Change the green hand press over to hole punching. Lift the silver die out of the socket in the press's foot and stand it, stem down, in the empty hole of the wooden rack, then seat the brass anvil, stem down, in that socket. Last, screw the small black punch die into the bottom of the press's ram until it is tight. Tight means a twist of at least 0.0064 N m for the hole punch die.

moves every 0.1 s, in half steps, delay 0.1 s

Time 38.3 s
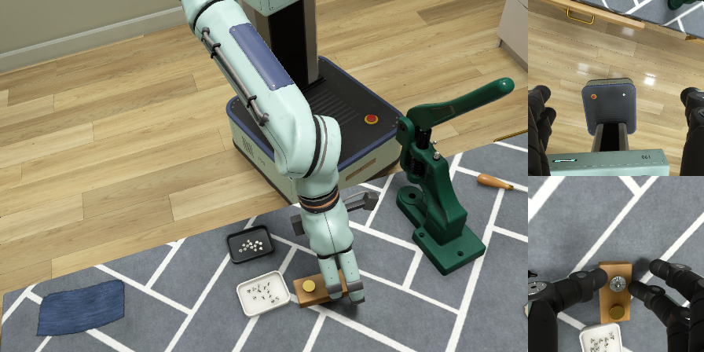C551 R514692349514598483517481403038t500478672i515552679m485527678e467598437 L569607462500600500418500443152t500592677i515409678m485409678e579522549

Rt500500503i500507500
hold
Rt500498503i500504501
Rt500497503i500503501
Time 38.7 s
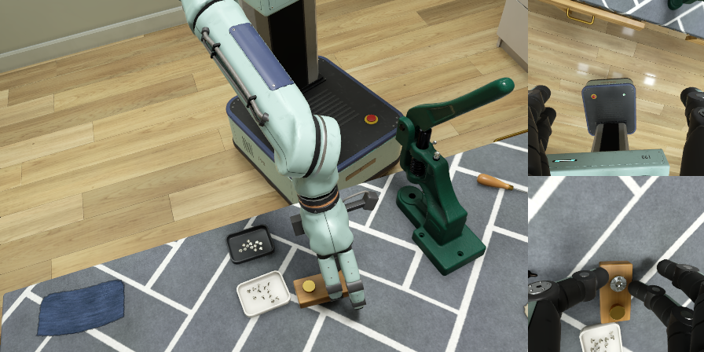C551 R514691349514598483517481403041t500480674i515560679m485527678e467598437 L569607462500600500418500443152t500592677i515409678m485409678e579522549

Rt500496503i500503501
Rt500494502i500504500
Rt500493501i500504500
R501504502t500494500i500504500
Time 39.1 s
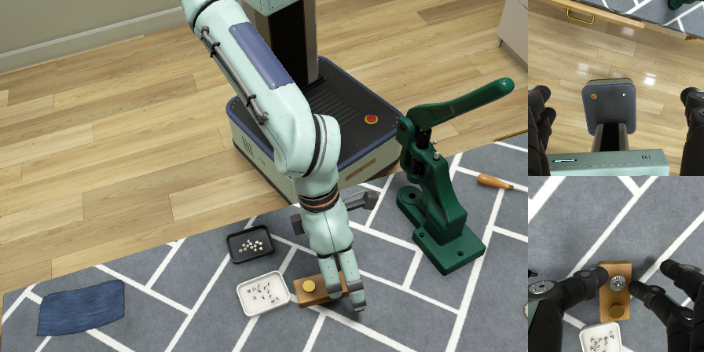C551 R514691349514598483517481403044t500479676i515565680m485527678e467597437 L569607462500600500418500443152t500592677i515409678m485409678e579522549

R501498502t500495498
R500488500t500499498i500503500
R497476499499500498500t500502499i500503500
R496474499498502492500t500503501
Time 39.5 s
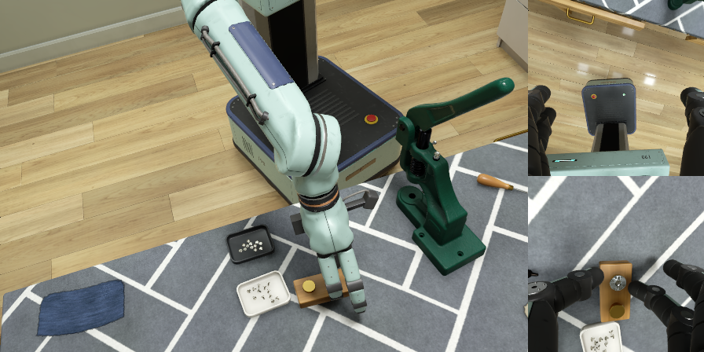C551 R514690349514598483517481403051t500474675i515569680m485527678e466596438 L569607462500600500418500443152t500592677i515409678m485409678e579522549

R492478501493506485500i500503500
R488484502491510478500t500501501
R484490501488514470500t500500501i500502500
R481492500487514466500i500502500
